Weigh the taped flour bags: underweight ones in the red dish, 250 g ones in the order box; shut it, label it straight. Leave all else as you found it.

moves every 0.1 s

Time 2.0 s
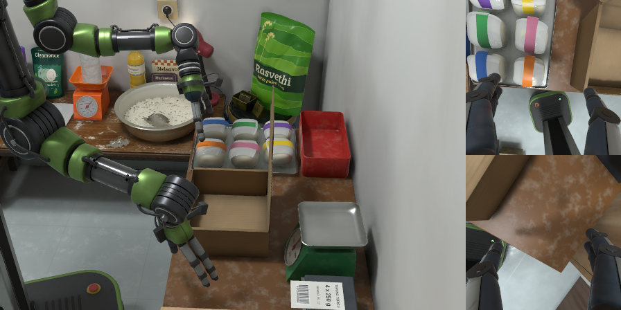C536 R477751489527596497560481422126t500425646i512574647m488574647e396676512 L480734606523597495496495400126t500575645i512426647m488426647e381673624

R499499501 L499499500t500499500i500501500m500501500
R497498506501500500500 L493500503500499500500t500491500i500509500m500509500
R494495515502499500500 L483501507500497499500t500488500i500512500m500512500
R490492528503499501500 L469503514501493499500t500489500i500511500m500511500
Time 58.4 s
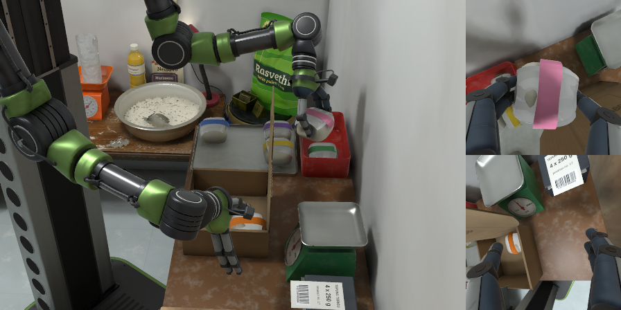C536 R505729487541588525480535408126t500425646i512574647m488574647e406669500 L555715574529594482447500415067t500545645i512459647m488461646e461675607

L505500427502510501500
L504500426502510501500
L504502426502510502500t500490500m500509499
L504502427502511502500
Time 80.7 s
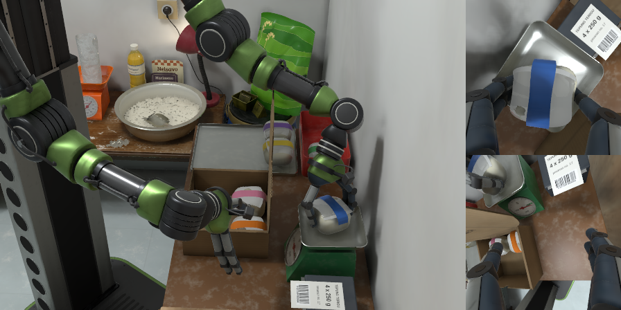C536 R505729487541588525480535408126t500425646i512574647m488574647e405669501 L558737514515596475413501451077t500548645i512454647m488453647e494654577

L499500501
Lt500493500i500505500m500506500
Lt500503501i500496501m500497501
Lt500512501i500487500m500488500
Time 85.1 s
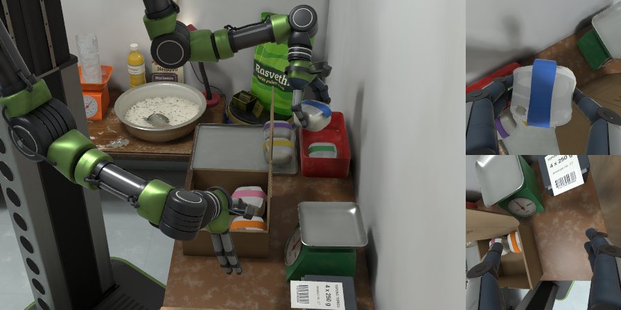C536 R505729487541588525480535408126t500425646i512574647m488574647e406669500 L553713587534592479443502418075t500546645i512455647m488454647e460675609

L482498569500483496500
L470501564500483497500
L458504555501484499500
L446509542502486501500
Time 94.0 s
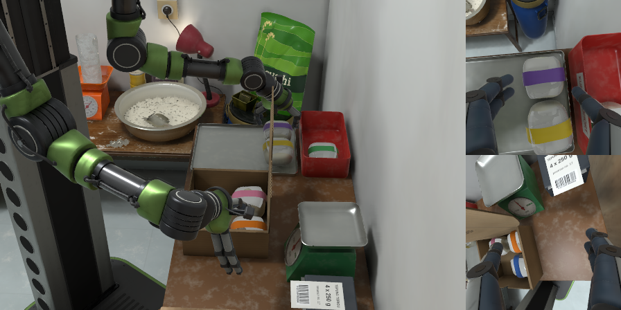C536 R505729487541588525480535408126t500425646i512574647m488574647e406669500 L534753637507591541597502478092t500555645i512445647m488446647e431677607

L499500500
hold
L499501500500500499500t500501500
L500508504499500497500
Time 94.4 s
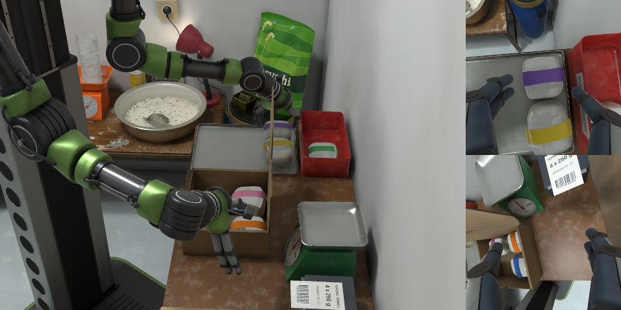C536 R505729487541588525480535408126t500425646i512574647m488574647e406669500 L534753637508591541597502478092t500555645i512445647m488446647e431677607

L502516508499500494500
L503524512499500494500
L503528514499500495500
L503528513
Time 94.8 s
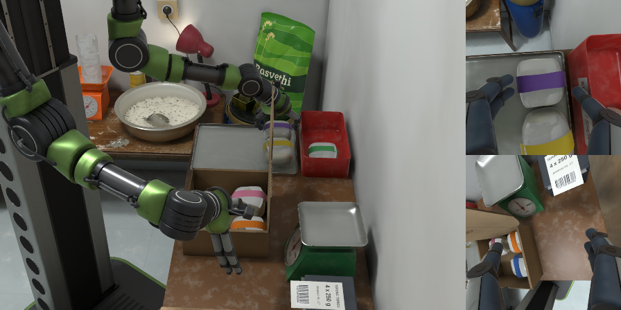C536 R505729487541588525480535408126t500425646i512574647m488574647e406669500 L536760640513591540597496478093t500556645i512445647m488446647e433677607

L502524512
L502516508
hold
hold
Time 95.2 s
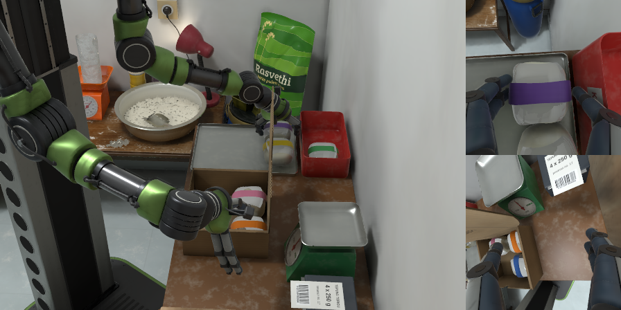C536 R505729487541588525480535408126t500425646i512574647m488574647e406669500 L536766643514591540597495478094t500556645i512444646m488446647e436677607

Li500503501
hold
hold
Lt500491500i500510500m500508500
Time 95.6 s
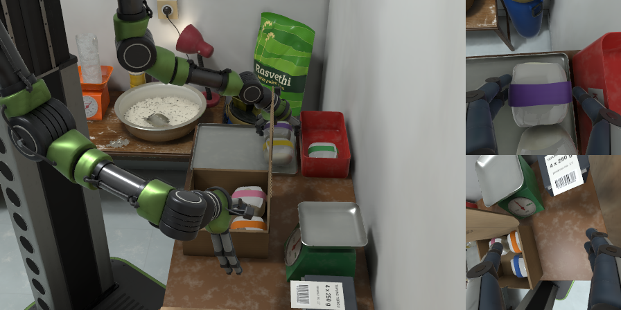C536 R505729487541588525480535408126t500425646i512574647m488574647e406669500 L536767643514591540597495478093t500555645i512444647m488446647e437677607

Lt500488500i500512500m500512500
Lt500488500i500512500
Lt500488500i500513500m500512500
Lt500500501i500513500m500512500
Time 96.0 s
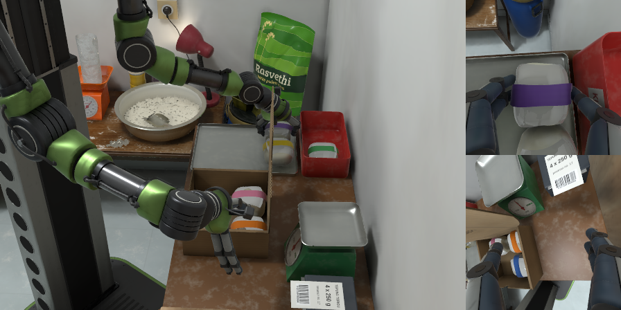C536 R505729487541588525480535408126t500425646i512574647m488574647e406669500 L536767643514591540597495478075t500545645i512452646m488455647e437677607

Lt500502500i500500501m500512500
Lt500498500i500501500m500500499
Lt500491499i500503500m500501499
Lt500486499i500508500m500504499
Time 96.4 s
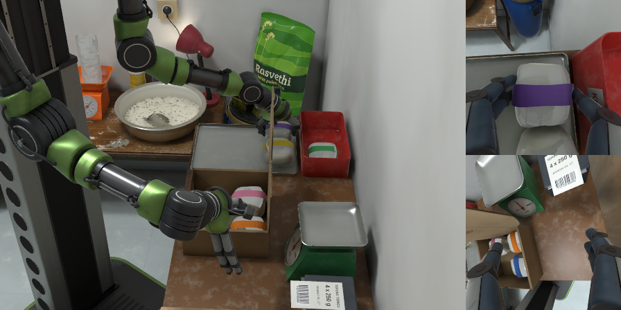C536 R505729487541588525480535408126t500425646i512574647m488574647e406669500 L536767643514591540597495478075t500546645i512452646m488456646e437677607

Lt500487499i500509500m500507500
L499493500t500489499m500508500
L498481500t500490500i500509500m500509500
L498465499500501500500t500490500i500510500
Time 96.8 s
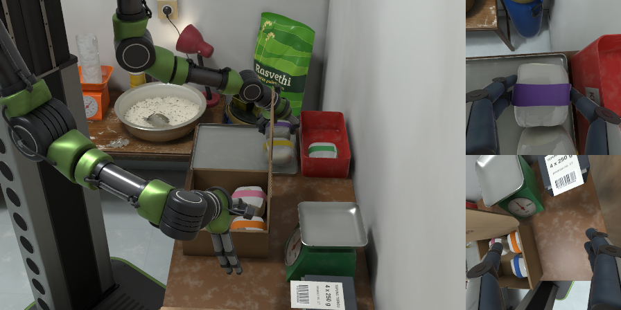C536 R505729487541588525480535408126t500425646i512574647m488574647e406669500 L536764643514591540597495478067t500540645i512454647m488458647e436677607

L498448497500503500500
L499439490500507500500t500491499m500509499
L502436480500512501500t500491499i500509499
L506442471500518501500
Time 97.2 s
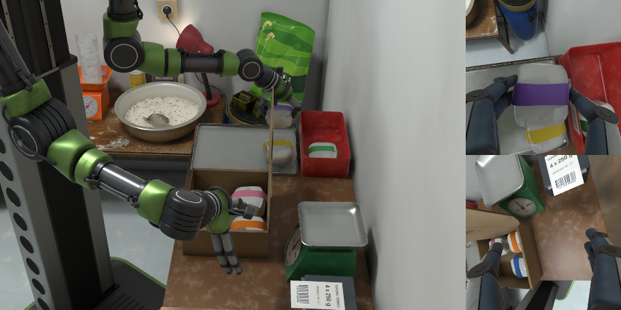C536 R505729487541588525480535408126t500425646i512574647m488574647e406669500 L537745639517591539595495469065t500539645i512456647m488459647e429677606

L509452465500522502500t500491499i500509499m500509499
L512460462500524502500
L513466461500525502500t500490499i500509500
L514468461500525502500
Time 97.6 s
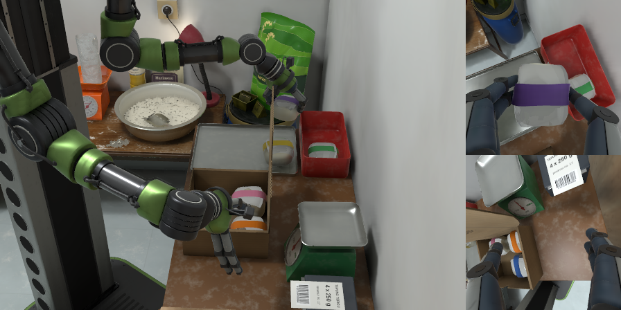C536 R505729487541588525480535408126t500425646i512574647m488574647e406669500 L541733627524591534584498446063t500539645i512457647m488459647e427676606

L514468461500525502500
L514468461500526502500i500509499m500509499
L515468461500526503500
L514470461500526503500
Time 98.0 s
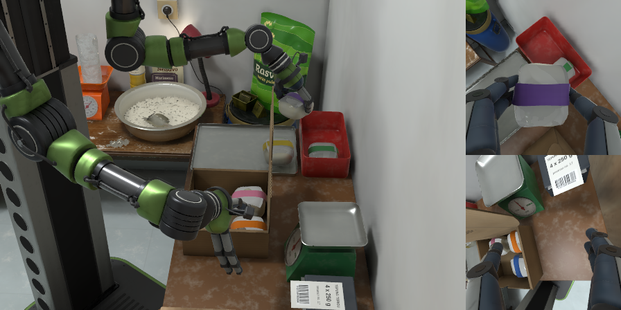C536 R505729487541588525480535408126t500425646i512574647m488574647e406669500 L546723614531591527565500424062t500538645i512457647m488460647e430677607

L514471459500525503500
L513476457500525503500m500509499
L512479455500525503500i500509499
L510485453500525503500
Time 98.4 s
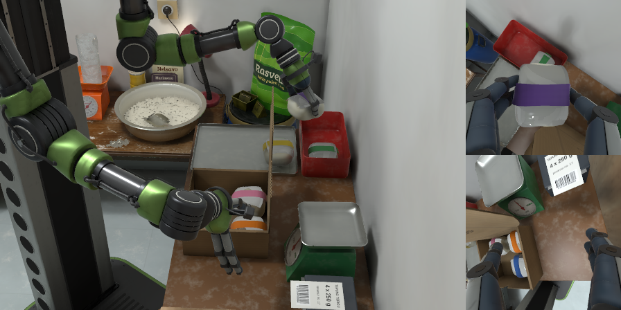C536 R505729487541588525480535408126t500425646i512574647m488574647e406669500 L551715600534592518542503409062t500538645i512458647m488460647e438677608

L508490451500525503500
L507494450500525503500
L506497450500526503500t500490498
L505499451500526502500
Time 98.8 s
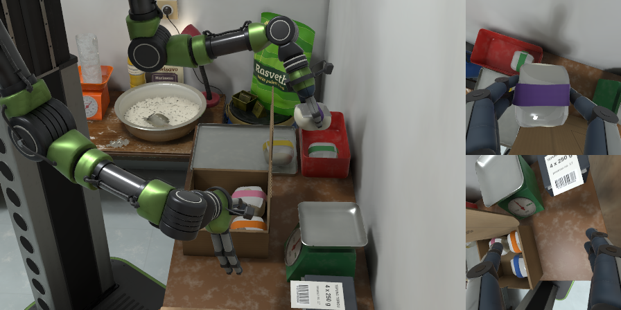C536 R505729487541588525480535408126t500425646i512574647m488574647e406669500 L554714584535593509514504401061t500537645i512458646m488460647e446677607

L505500451499526502500
L504500451499525502500t500491499m500509499
L503499451500525503500
L502500451500525503500
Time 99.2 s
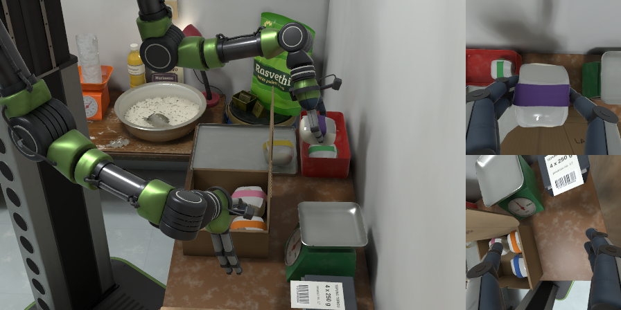C536 R505729487541588525480535408126t500425646i512574647m488574647e406669500 L556714568534594500486505401060t500537645i512458646m488461647e455676605

L502500452500525502500
L501501452500525502500
L501501452500525502500
L500502451500526502500
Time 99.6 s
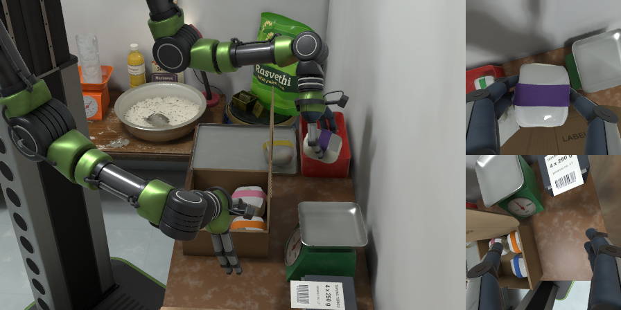C536 R505729487541588525480535408126t500425646i512574647m488574647e406669500 L557715552530595491459505409060t500537645i512458646m488461647e464674600

L500503451500526502500
L500505451500526502500
L499506450500525502500
L499507450499525502500
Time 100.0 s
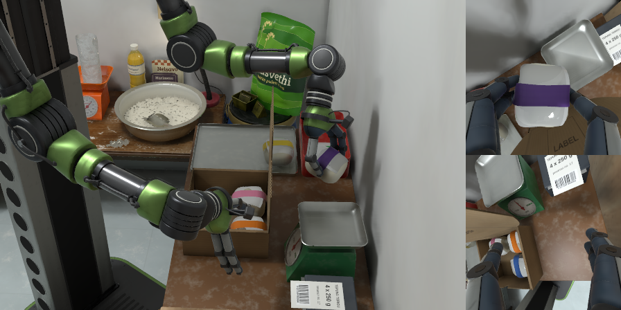C536 R505729487541588525480535408126t500425646i512574647m488574647e406669501 L557718536524596484435504424060t500537645i512458646m488461647e474669594

L500508449499525502500
L500513451498524502500
L500521454498522501500
L500530463498518501500
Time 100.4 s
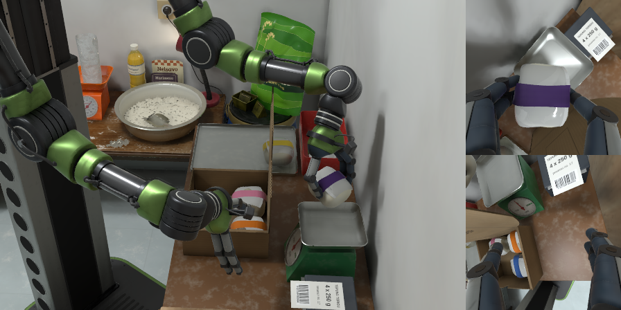C536 R505729486541588525480535408126t500425646i512574647m488574647e405669501 L558723520517596477417501444060t500537645i512458646m488461647e485662584

L499535475499512501500
L499536487499507501500t500491499
L498532495
L498524500i500509500
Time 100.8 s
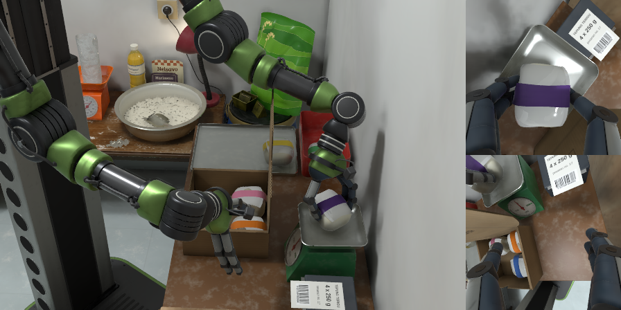C536 R505729486541588525480535408126t500425646i512574647m488574647e405669501 L558735514514596475413500451060t500537645i512458646m488461647e493655578

L498513501
hold
hold
Li500509499
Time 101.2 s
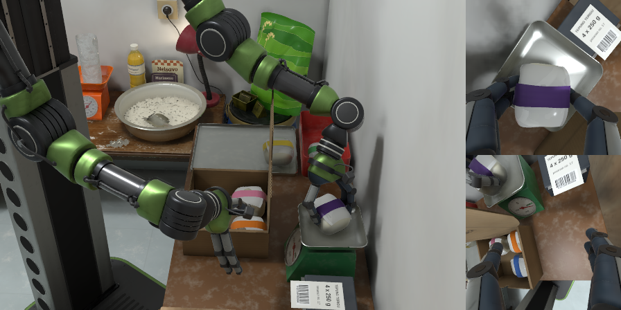C536 R505729487541588525480535408126t500425646i512574647m488574647e405669501 L558737515514596474413500451060t500537645i512459647m488461647e494654578

Lt500491499
hold
Lt500496500i500504500m500504500
Lt500509502i500493501m500492501
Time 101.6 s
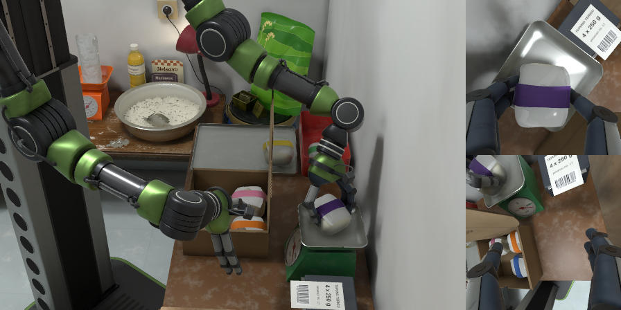C536 R505729487541588525480535408126t500425646i512574647m488574647e405669501 L558737515514596474413500451061t500538645i512458647m488460647e494654578

Lt500522501i500483500m500481500
Lt500523500i500483500m500480500
Lt500520498i500485499m500484499
L499499500t500509499i500493499m500492499
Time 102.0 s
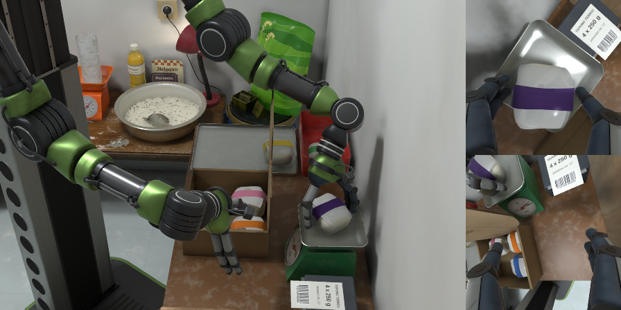C536 R505729486541588525480535408126t500425646i512574647m488574647e405669501 L558737515514596475413500451106t500563645i512439647m488440647e494654578

Lt500502499m500498499
Lt500498500i500501500
hold
hold
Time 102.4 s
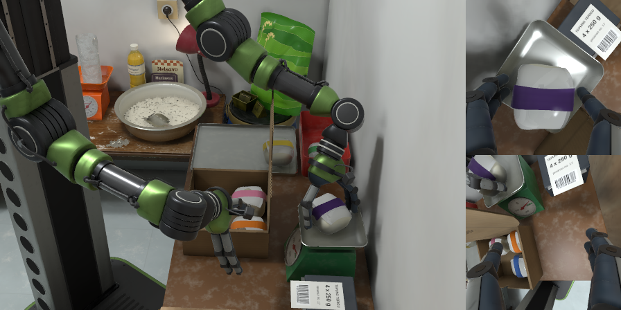C536 R505729487541588525480535408126t500425646i512574647m488574647e405669501 L558738515514596475413500451106t500562645i512439646m488439646e494654577

hold
Lt500492500i500508500m500508500
Lt500487500i500512500m500513500
Lt500487500i500512500m500513500
Lt500487500i500512500m500513500
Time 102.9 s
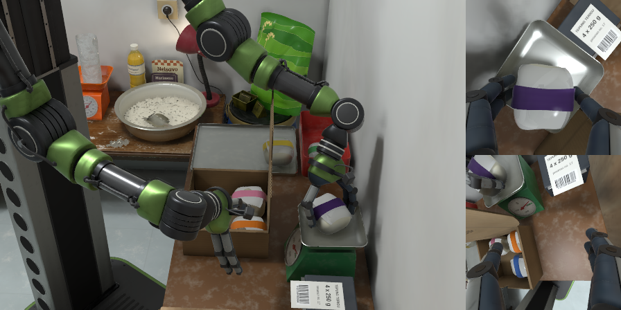C536 R505729486541588525480535408126t500425646i512574647m488574647e405669501 L558738515514596475413500451082t500550645i512450646m488451646e494654577

Lt500487500i500512500m500512500
Lt500487500i500512500m500512500
Lt500488500i500512500m500512500
Lt500501500i500512500m500512500
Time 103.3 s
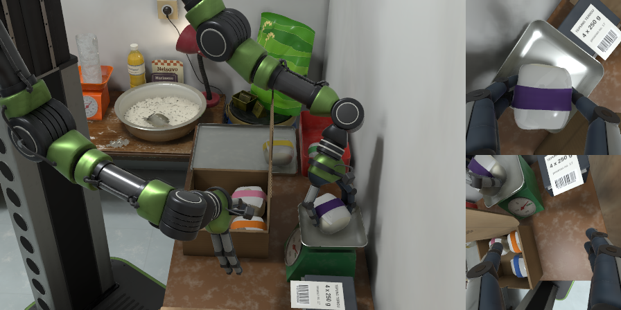C536 R505729486541588525480535408126t500425646i512574647m488574647e405669501 L558738515514596475413500451065t500541646i512458647m488460647e494654577

Lt500499500i500503500m500506500
Lt500495500i500502500m500502500
Lt500488499i500504499m500504499
Lt500485499i500508499m500507499
